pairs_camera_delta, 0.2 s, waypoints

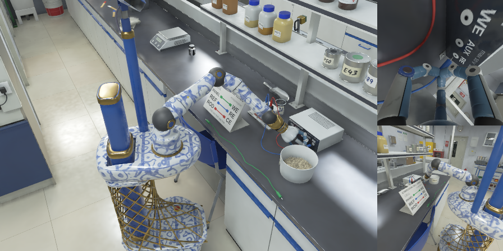R 594 109 1672, 78 60 18, 54 -49 -68, 1, tips 0 -8 133, 6 3 130, -7 7 134. Base. Camera 2022, -5 -78 -62

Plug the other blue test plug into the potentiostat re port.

position x=+5 y=-1 z=+3 rotation rx=+0.8 ry=+0.7 rz=-1.8 grip=-1 thumb thumb_x=+0 thumb_y=+10 thumb_z=-7 index index_x=-8 index_y=-5 index_z=-6 middle middle_x=+12 middle_y=-10 middle_z=-11 | base forward=+0 left=+0 turn_left=+0.0
